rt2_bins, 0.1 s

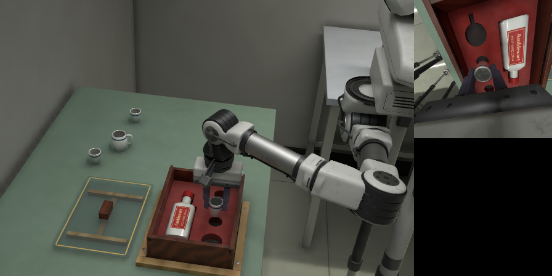R 584 222 89, -1 1 -100, 100 1 -1, 34. Base. Camera 494 1234 993, 10 -81 -57, -99 -15 5

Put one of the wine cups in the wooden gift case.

0 128 128 122 129 127 128 195 128 128 128
